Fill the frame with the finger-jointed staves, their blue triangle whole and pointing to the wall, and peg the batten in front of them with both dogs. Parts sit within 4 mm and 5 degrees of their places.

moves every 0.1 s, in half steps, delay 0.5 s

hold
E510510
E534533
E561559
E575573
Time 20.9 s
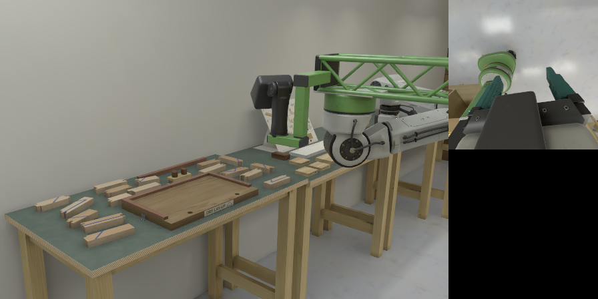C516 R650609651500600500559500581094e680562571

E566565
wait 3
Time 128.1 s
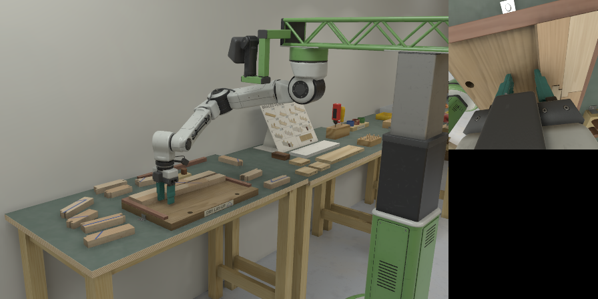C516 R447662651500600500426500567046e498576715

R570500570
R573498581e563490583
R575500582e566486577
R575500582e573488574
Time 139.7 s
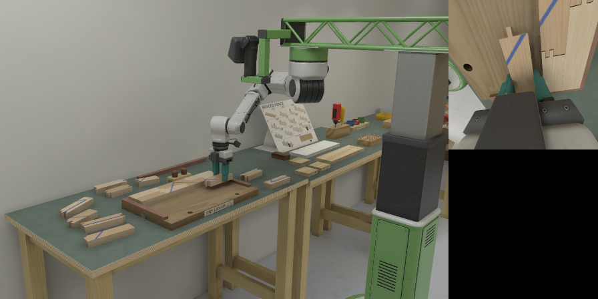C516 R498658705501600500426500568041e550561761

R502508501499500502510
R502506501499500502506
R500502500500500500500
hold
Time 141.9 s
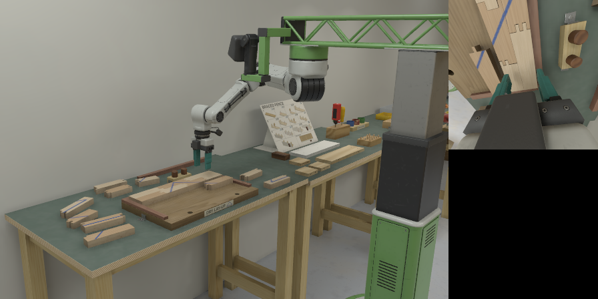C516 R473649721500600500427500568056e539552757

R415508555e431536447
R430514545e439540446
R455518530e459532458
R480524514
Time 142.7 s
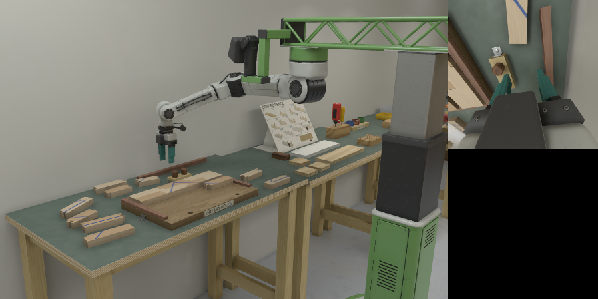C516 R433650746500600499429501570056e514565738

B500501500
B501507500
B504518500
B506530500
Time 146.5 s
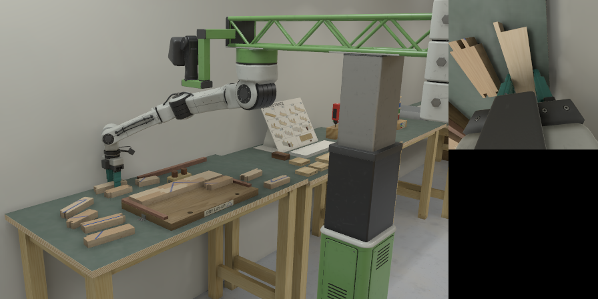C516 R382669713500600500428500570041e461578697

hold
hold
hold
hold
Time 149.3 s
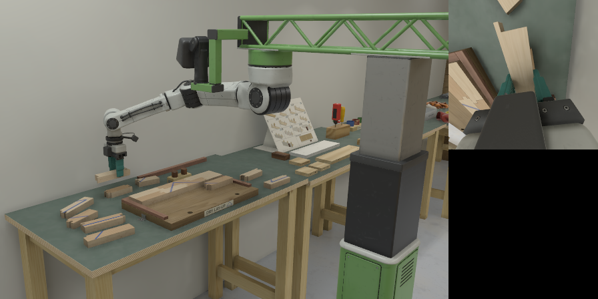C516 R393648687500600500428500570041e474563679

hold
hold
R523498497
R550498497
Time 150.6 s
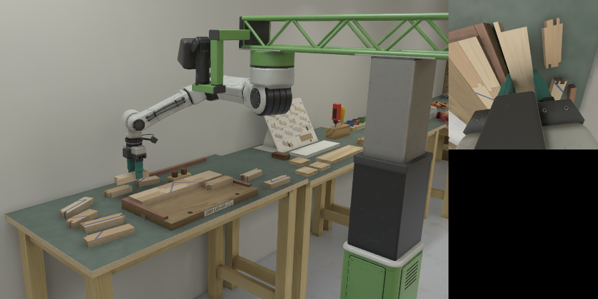C516 R419649684500600500428500569041e500555696

R622506489
R604512491e588494504
R580520493e560500500
R544524496e532512500
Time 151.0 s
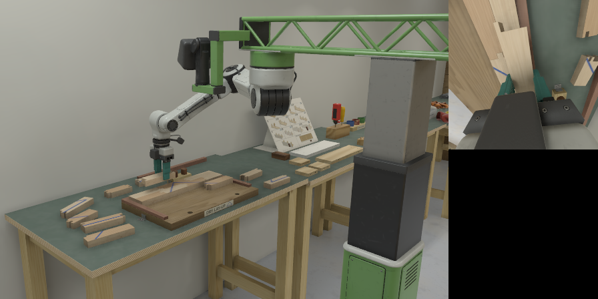C516 R447648682500600501427499568041e523549703

R517522498e509516501
R503514499e502514501
Re500508500
hold
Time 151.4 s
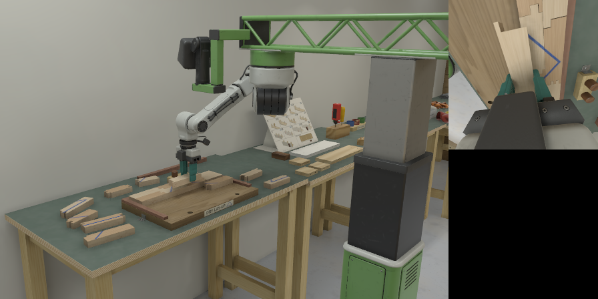C516 R471650680500600500427500568041e541548704

hold
hold
hold
hold
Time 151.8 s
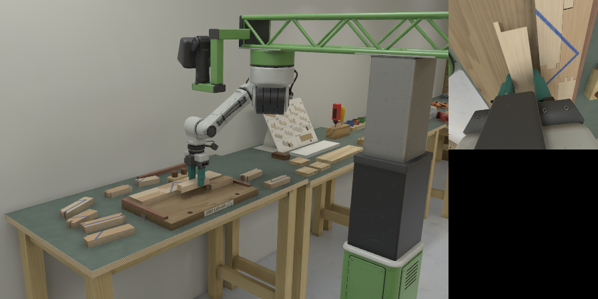C516 R474655679500600500427500568041e543551704

hold
R503500502
R507500504
R509502505
R508502507
R504502505
R502504501
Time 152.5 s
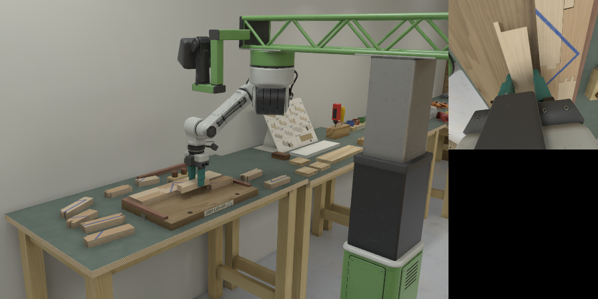C516 R475655679500600500427500568041e543551704

R500508500
R500510500
R502508501
R502506504
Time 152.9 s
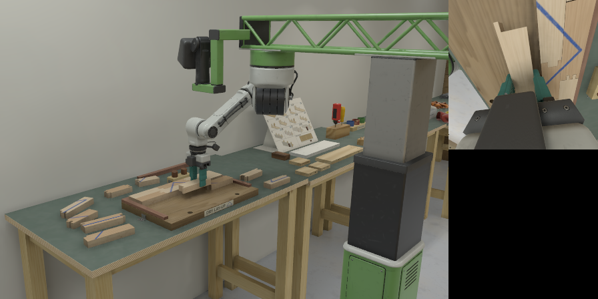C516 R476655681500600500427500568041e545551704

R502504504
R502504501
R502506501
R502510501
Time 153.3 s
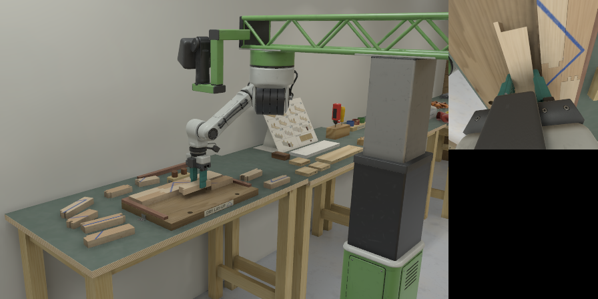C516 R476657681500600500427500568041e545552704

R502510501
R502510501
R502510501
R502512501500500500510
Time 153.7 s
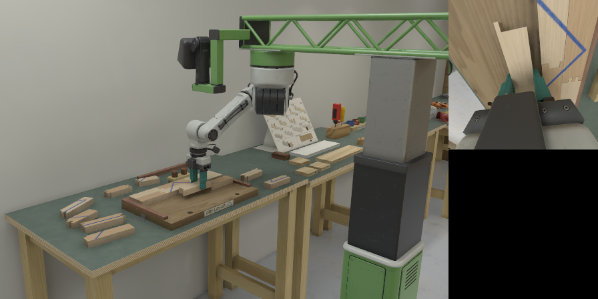C516 R476658681500600500426500568041e545553704

R502510501500500500506
hold
hold
hold
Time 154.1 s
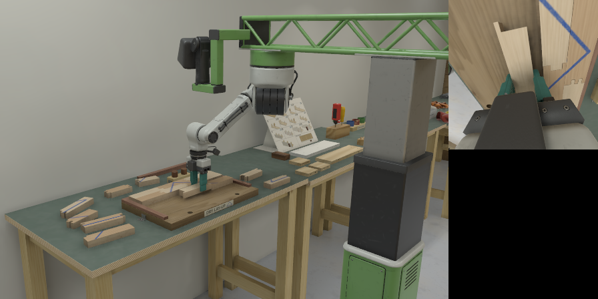C516 R476661681500600500426500568041e545556704

hold
hold
hold
R498476499e497474501
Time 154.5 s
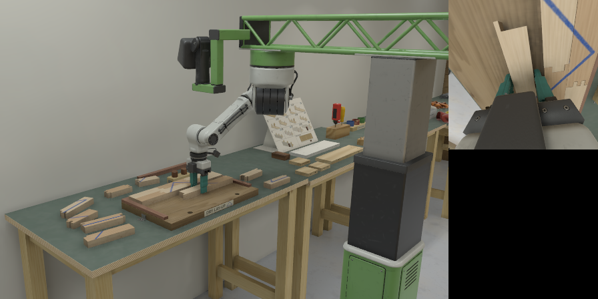C516 R476662681500600500427500568048e545557704

R498454496
R491446488500498500500
R480450475500494500509
R461462452500476500500
R448476431500456500500
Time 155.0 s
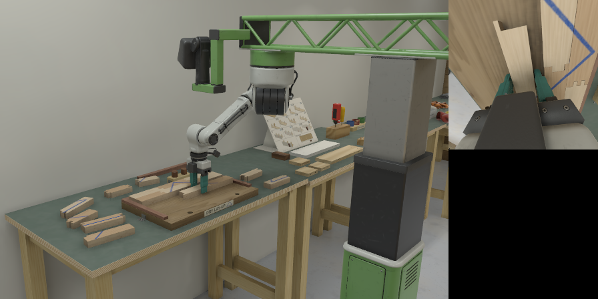C516 R476660681500600500426500568047e545555704

R435488416500438500500e400494493
R432496410500428500500e384496484
R431498412500422500500e384498477
R435498416500420500500e390498471
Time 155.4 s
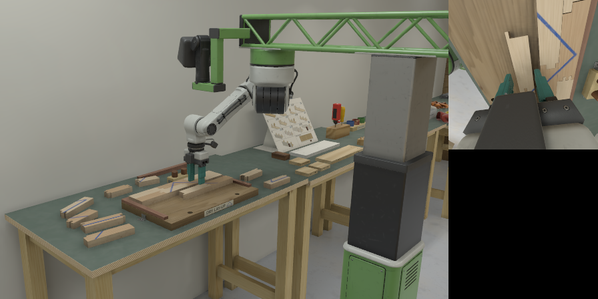C516 R472650675500600500421500562047e540548704

R439498421500422500500e397498466
R440500424500422500500e405498464
R443500428499420502500e411496458
R444500429499420502500
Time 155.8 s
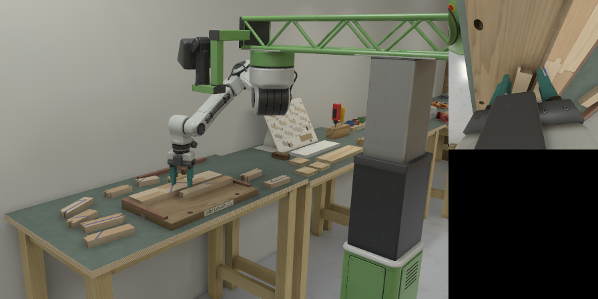C516 R458649657500600500401500515056e517547701

R444500429500422500500
R444498429500422500500
R444498429500422500500e428496445
R444498429499420502500e429498438
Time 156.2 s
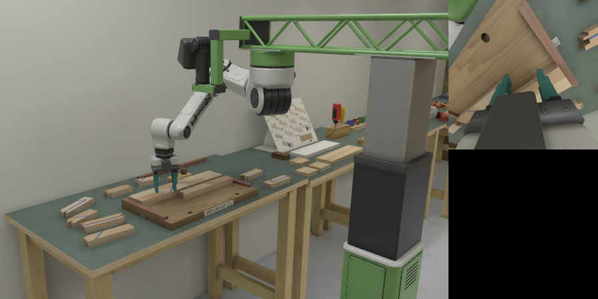C516 R444649641500600500410500457056e496546693

R442498425499420502500e433502436
R442500425500420500500e437506433
R439500421500422500500e438512427
R437498417499422502500e444510426
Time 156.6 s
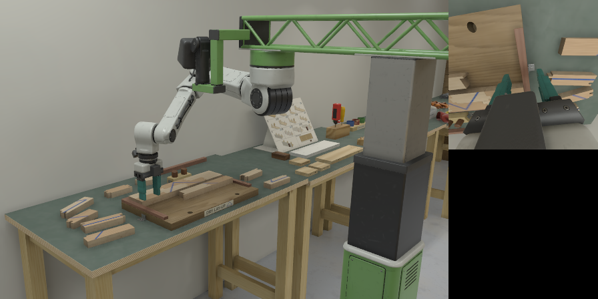C516 R433649625500600500448501414056e479546682

R434500414499422502500e445518420
R432502414500426500500e448526414
R440508424500440500500e456526419
R453512438499458502500
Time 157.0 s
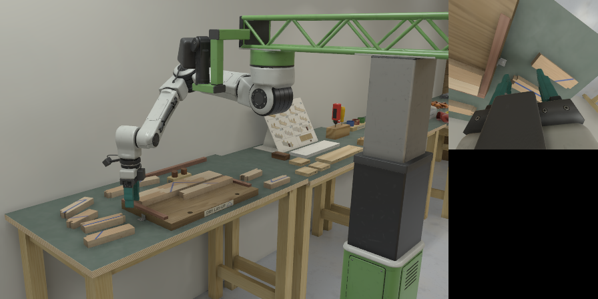C516 R420649609500600500505500400056e465547667

R471516462499476502500
R487518483499488502500
R496512495
R498504499
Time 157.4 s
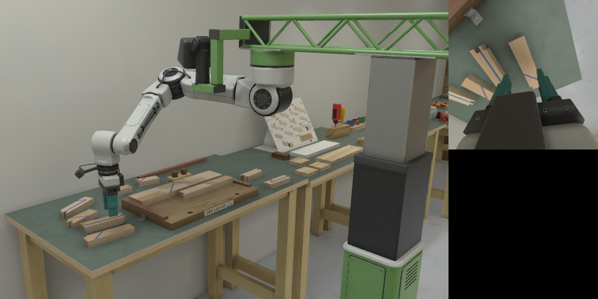C516 R406650591501600500554500416056e454551650

hold
hold
hold
R502522501
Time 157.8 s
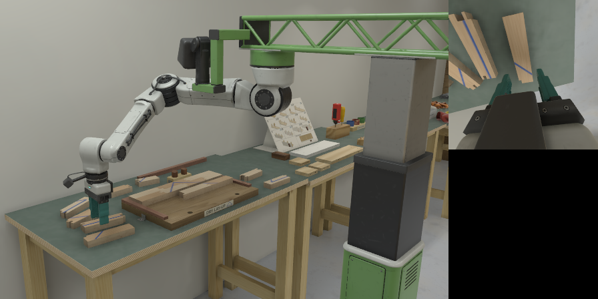C516 R402653586500600500564500423056e452556644

R502546504
R503558502e495534485
R501556503
R502548501500502500500
R502536501
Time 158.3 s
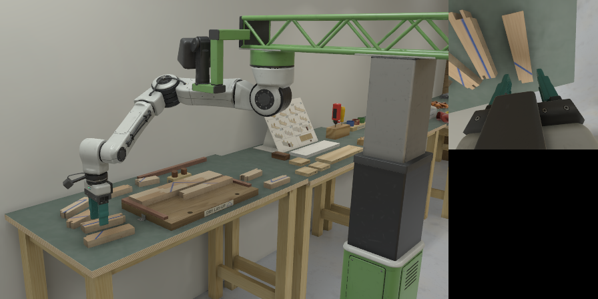C516 R402655586500600500564500423056e452557644

R501518498
hold
hold
R500498500500500500460
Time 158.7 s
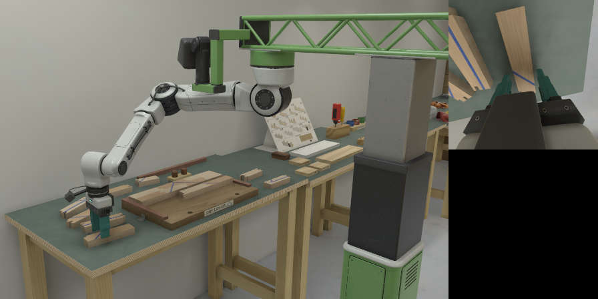C516 R402667587500600500563500423056e451564642

R500498500500500500460
R500498500500500500460
R500500500500500500460
R500500500500500500460
R500500500500500500490
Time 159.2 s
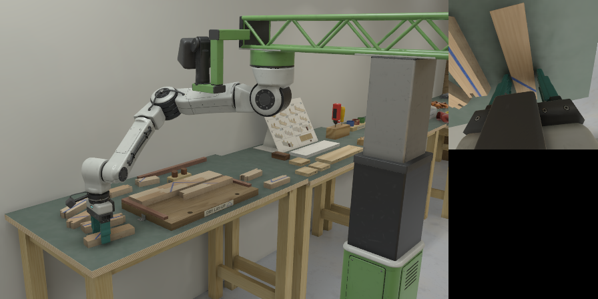C516 R402669586500600500563500422056e451566641

R500500500500500500490
R500500500500500500490
hold
hold
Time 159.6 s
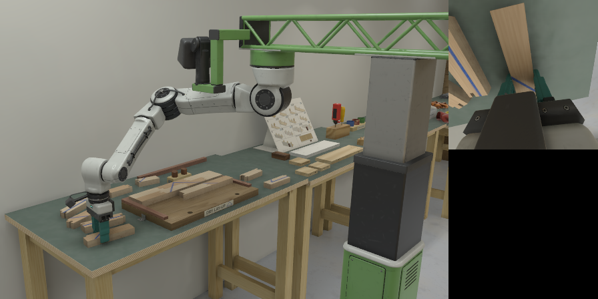C516 R402669586500600500563500422041e451566641

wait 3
R500478500
R502454501
R502430504e501448514
R507422508e503438518
R512432519500506500500
R523454532500518500500
R535472548501538498500
R542482559501558498500e530474556
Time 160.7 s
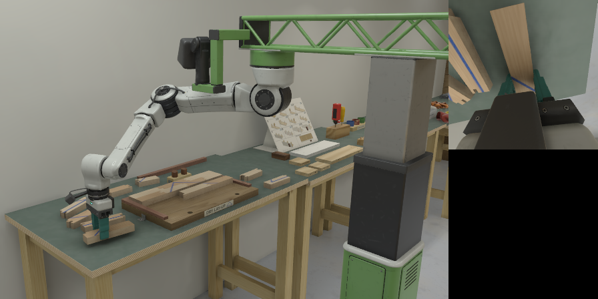C516 R402663587500600500563500422041e452560644

R545490563500570500500e535474559
R544496560500574500500e533484554
R541498554501574498500e532492549
R540498551501574498500e535490548
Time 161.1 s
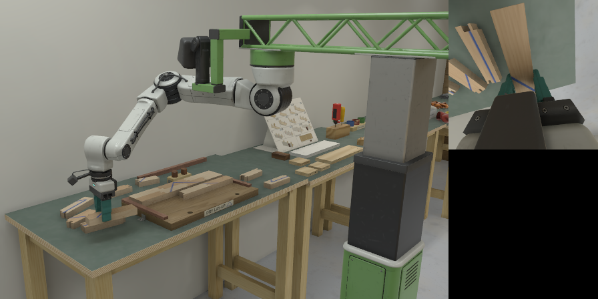C516 R406650592499600500555500417041e455551652

R538500550500576500500e536494546
R536500549500576500500e537494544
R535498548501574498500e536498542
R535498548499574497500e537500540
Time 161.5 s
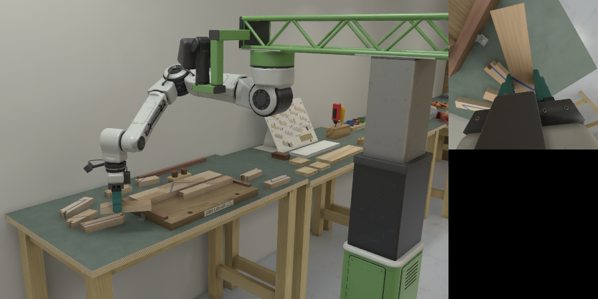C516 R415649605499600500507500400041e463547664

R533500547498576499500e538502538
R534500545500576500500e543500541
R536498546501574498500e544502539
R535498548501574498500e545504538
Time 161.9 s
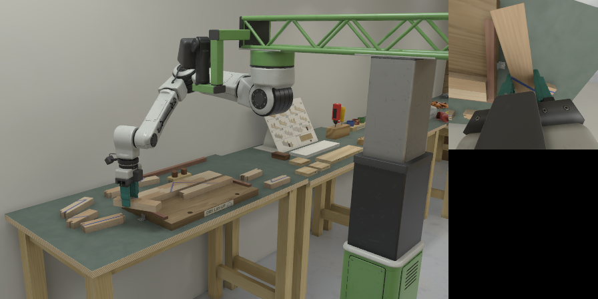C516 R423649615499600500453500412041e471546674

R535500548500574500500e550502538
R536500549500574500500e552504537
R537498552500574500500e557502537
R539498553500574500500e561504538
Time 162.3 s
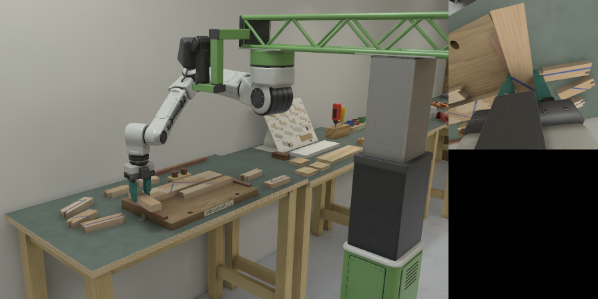C516 R430649625500600500413500450041e480547683

R543502557500574500500e567508536
R544506560500572500500e569512533
R540514555498562499500e563516527
R534518545498546499500e552516521
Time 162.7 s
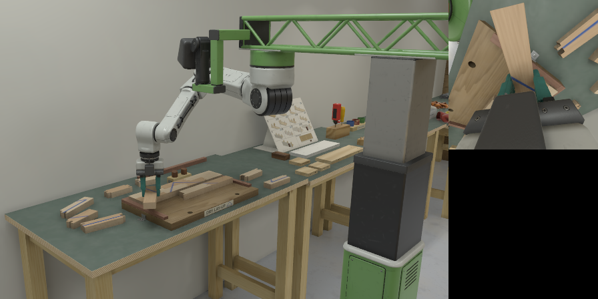C516 R438649636500600500400500503041e491547691

R519522527500526500500
R508520509
R502512501
hold
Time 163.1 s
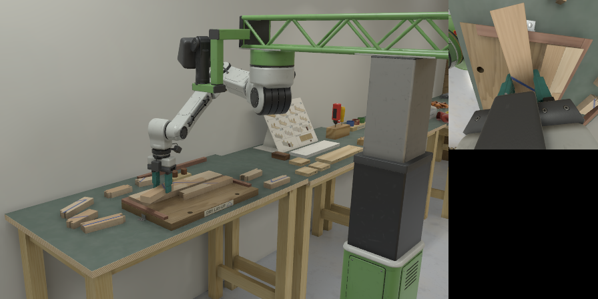C516 R447650648500600500416500554041e506550698

R500500500500500500500
hold
hold
hold
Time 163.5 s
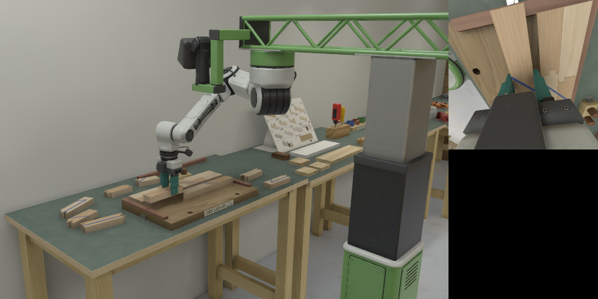C516 R451654653500600500426500567041e509553700

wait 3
R502498501
R504500505
R508502507
R507504504
R503504502
R502506501
R502508501
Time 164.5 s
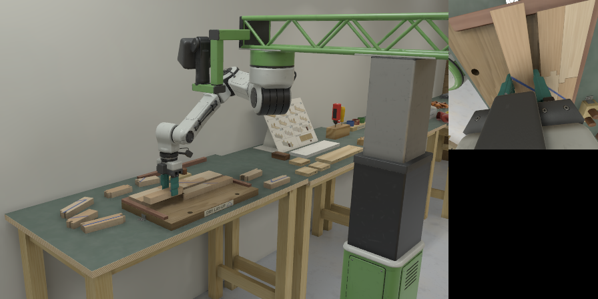C516 R451654653500600500426500567041e510553700

R502508501
R501506503
R501504503
R502504501
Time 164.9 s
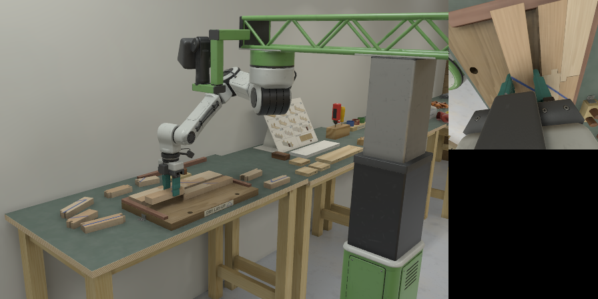C516 R452656654500600500426500567041e511554700

R502506501
R500508500
R500510500
R500510500
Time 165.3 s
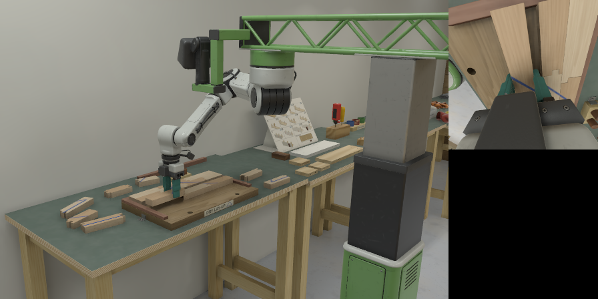C516 R452657655500600500426500567041e511555700

R500510500
R502510501
R503510499500500500510
R503506499500500500506
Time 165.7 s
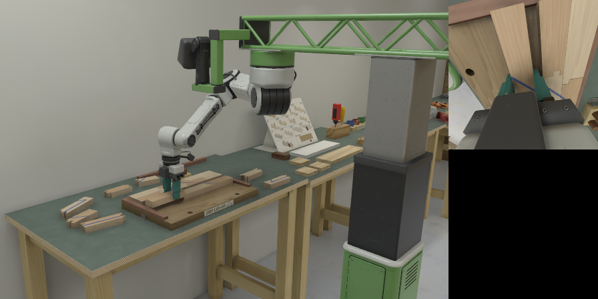C516 R452659655500600500426500567041e511557700

hold
R500500500
hold
hold
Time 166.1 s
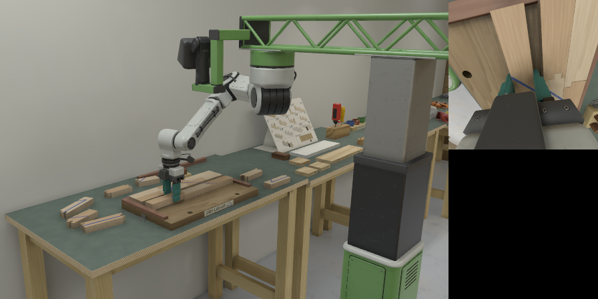C516 R452661655500600500426500567041e511559700

hold
hold
hold
hold
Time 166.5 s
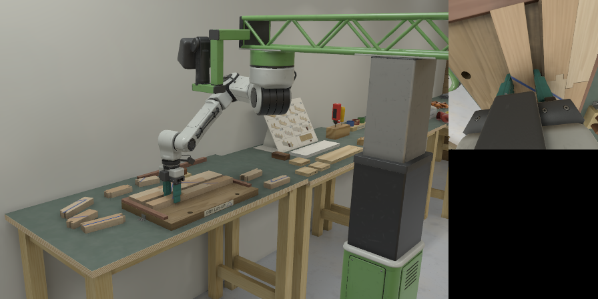C516 R452662655500600500426500567047e511559700

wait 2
R500480500
R501464498
R504460489500502500500
R510470475
R519482451
R526494432e476510493
R523508437
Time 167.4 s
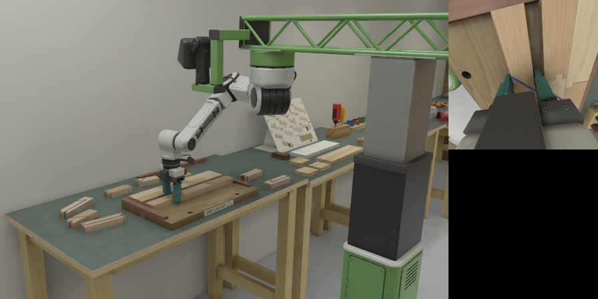C516 R452659655500600500426500567047e511557700

R517520454
R510532475
R502538492
R494528506
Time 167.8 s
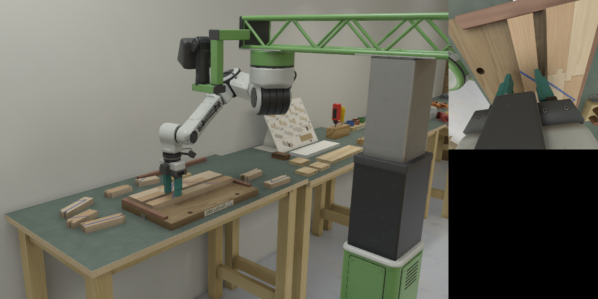C516 R455654647500600500426500568047e509556700

R488512514
R485502514
R482500515
R483500513
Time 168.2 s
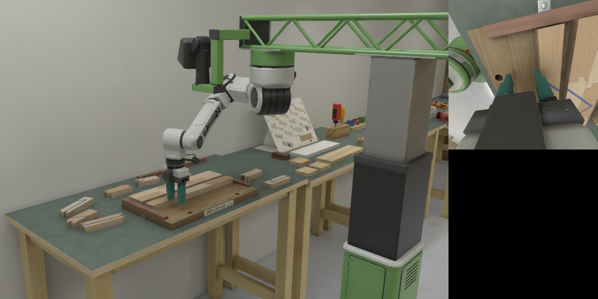C516 R458659639500600500427500568047e507563698

R486500513
R492500509
R499498502
R516498493
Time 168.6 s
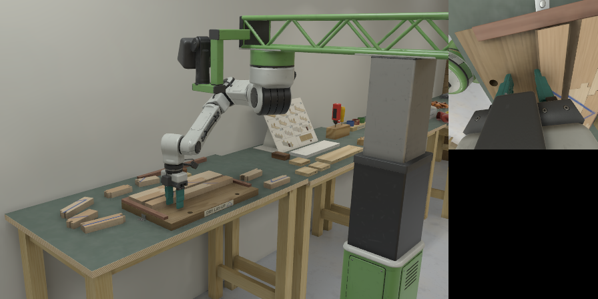C516 R455662641500600500426500568047e506563698

R536498486e515498506
R550500501
R558500527
R567500555
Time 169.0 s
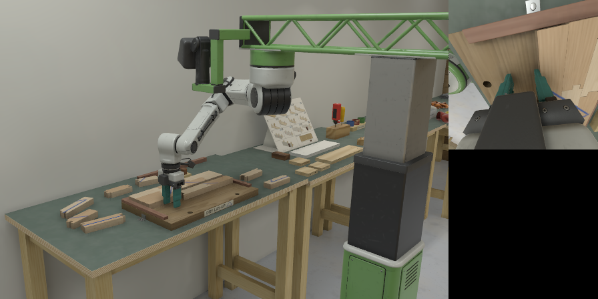C516 R453662643500600499426501568046e506563698

R574500573
R578500582
R578498582e619480511
R575498582e631498502
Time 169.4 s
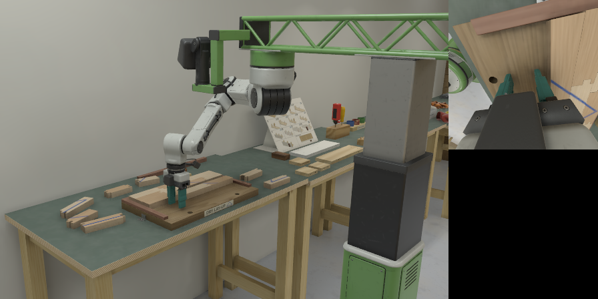C516 R461662643500600500426500568047e513562701

R575500582e630504492
R576500583e628504482
R575500582e612496477
R566502573e593498475
